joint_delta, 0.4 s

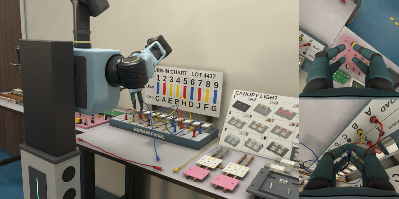R joints 110 -9 -120 71 110 -72 27, 488 60 145, 14 -15 -98, 71 71 0, 0, tips 19 -4 132, 19 6 133, -19 8 133, -19 -9 133. L joints 118 84 -108 116 108 -102 -22, 358 349 233, -18 -12 -98, -57 82 0, 16, tips 19 16 131, 19 -16 131, -19 -16 131, -19 16 131. Torso joints 700. Base. Camera -661 -820 504, 80 56 -22, 58 -81 3

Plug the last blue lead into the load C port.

R500500500500500500500501t500508496i500483492m500485493r500515493 Lt500500500i500501500m500500500r500500500 B500500500
